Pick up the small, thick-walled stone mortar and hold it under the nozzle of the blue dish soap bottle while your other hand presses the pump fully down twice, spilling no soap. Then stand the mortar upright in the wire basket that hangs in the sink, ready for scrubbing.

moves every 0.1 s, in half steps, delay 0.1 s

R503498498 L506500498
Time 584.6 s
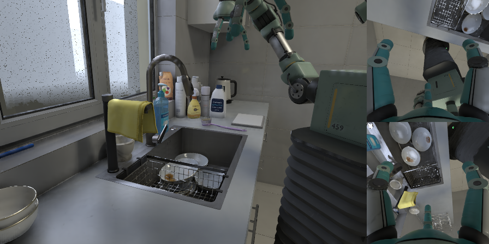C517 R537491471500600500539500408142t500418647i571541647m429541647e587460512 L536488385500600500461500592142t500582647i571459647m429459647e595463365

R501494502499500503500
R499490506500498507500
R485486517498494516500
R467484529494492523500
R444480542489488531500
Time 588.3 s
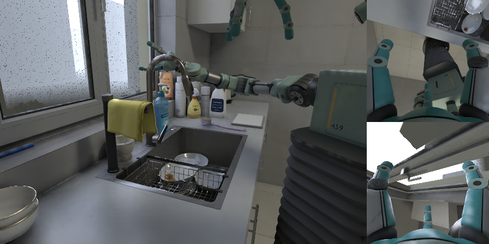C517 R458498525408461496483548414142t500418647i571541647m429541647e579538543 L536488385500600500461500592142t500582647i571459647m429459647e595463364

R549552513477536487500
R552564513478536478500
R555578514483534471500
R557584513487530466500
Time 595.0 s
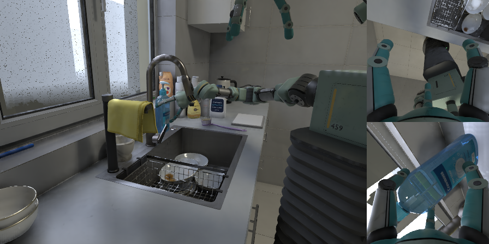C517 R475566544416544533489545411115t500449653i571541647m451541651e592550545 L536487385500600500461500592142t500582647i571459647m429459647e595464365

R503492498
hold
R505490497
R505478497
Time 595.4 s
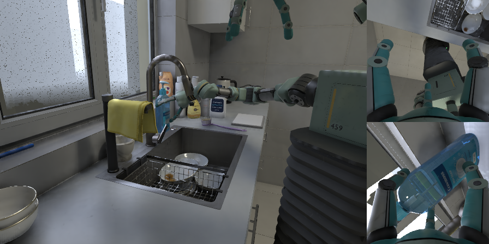C517 R475566544416544533489545411115t500449653i571541647m451541651e592550545 L536488385500600500461500592142t500582647i571459647m429459647e595464365

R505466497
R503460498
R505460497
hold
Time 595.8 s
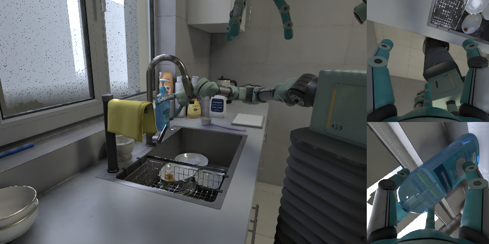C517 R475562544416544532489545411115t500449653i571541647m451541651e591549545 L536488385500600500461500592142t500582647i571459647m429459647e595464365

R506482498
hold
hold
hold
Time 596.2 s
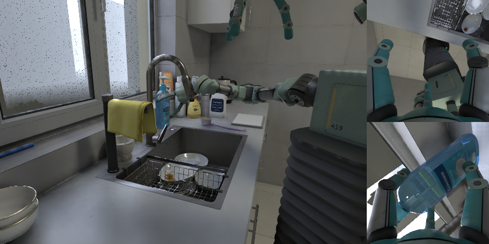C517 R476560544416544533489545411115t500449653i571541647m451541651e591548545 L536488385500600500461500592142t500582647i571459647m429459647e595464365

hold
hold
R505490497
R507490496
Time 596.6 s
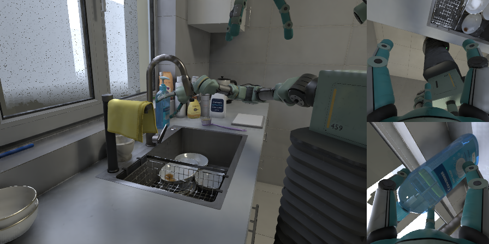C517 R476560544416544533489545411115t500449653i571541647m451541651e591548545 L536488385500600500461500592142t500582647i571459647m429459647e595464365

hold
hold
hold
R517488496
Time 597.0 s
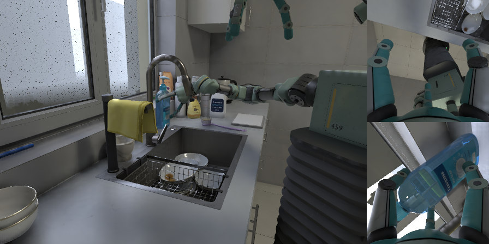C517 R476560543416544533489545411115t500449653i571541647m451541651e591548545 L536488385500600500461500592142t500582647i571459647m429459647e595464365

R531484492502496499500
R557476484501492494500
R580472476500486493500
R600468460500476493500e568532505
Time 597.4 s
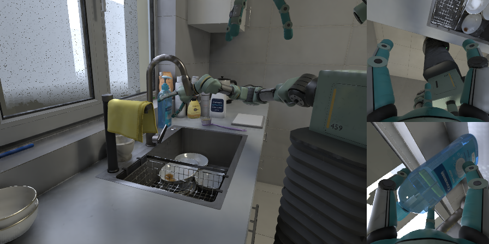C517 R481558542416545530492545411115t500449653i571541647m451541651e596552546 L536488385500600500461500592142t500582647i571459647m429459647e595463365

R612470445498468494500
R615474431498460494500
R609480422498456497500
R596486417497452499500e567544489
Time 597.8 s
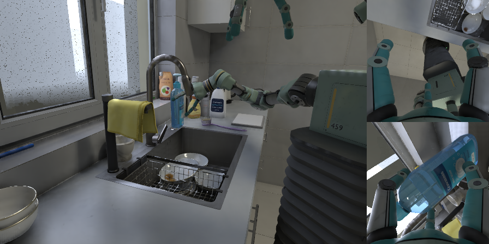C517 R497555534414549517508545411115t500449653i571541647m451541651e607557546 L536487385500600500461500592142t500582647i571459647m429459647e595463364

R587490414496452501500e554550483
R577494413494450502500e543546481
R569496413494450502500
R563500410494450502500
